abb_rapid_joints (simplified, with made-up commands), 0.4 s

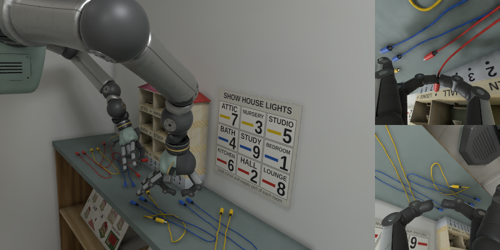R joints 86 79 -114 119 -51 -10 -15, 414 -343 131, 17 20 -97, -76 65 0, 13, tips 0 -16 128, 23 103 129, 0 14 131, -23 103 129. L joints 73 45 -116 105 -24 -18 -3, 497 115 53, 28 -41 -87, 75 66 -7, 1, tips 0 11 128, 23 -91 139, 0 -8 130, -23 -89 139. Torso joints 874. Base. Camera -3 -1067 542, 50 83 -25, 86 -51 4
T_ROB_R: MoveAbsJ [86.3,78.8,-114.2,119.4,-50.6,-10.3,-15.0], v10, fine, tool0;
T_ROB_R: g_MoveTo 12.6;
T_ROB_R: Set_thumb [0.0,-15.9,128.4];
T_ROB_R: Set_index [23.0,102.8,129.0];
T_ROB_R: Set_middle [0.0,14.4,130.9];
T_ROB_R: Set_ring [-23.0,102.6,129.3];
T_ROB_L: MoveAbsJ [73.1,45.4,-115.8,104.7,-24.0,-17.5,-2.6], v10, fine, tool0;
T_ROB_L: g_MoveTo 1.5;
T_ROB_L: Set_thumb [0.0,11.4,128.4];
T_ROB_L: Set_index [23.0,-90.7,138.8];
T_ROB_L: Set_middle [0.0,-7.8,129.8];
T_ROB_L: Set_ring [-23.0,-89.5,138.9];
Set_torso [873.6];
Set_base [0.0,0.0,0.0];

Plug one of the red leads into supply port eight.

T_ROB_R: MoveAbsJ [86.3,78.7,-114.2,119.4,-50.7,-10.4,-14.9], v10, fine, tool0;
T_ROB_R: g_MoveTo 12.8;
T_ROB_R: Set_thumb [0.0,-15.9,128.5];
T_ROB_R: Set_index [23.0,102.6,129.2];
T_ROB_R: Set_middle [0.0,14.7,131.0];
T_ROB_R: Set_ring [-23.0,102.8,129.1];
T_ROB_L: MoveAbsJ [66.8,32.6,-107.4,106.1,-33.7,-39.6,35.6], v300, fine, tool0;
T_ROB_L: g_MoveTo 0.1;
T_ROB_L: Set_thumb [0.0,9.7,127.3];
T_ROB_L: Set_index [23.0,-95.3,134.8];
T_ROB_L: Set_middle [0.0,-5.8,128.6];
T_ROB_L: Set_ring [-23.0,-89.2,139.0];
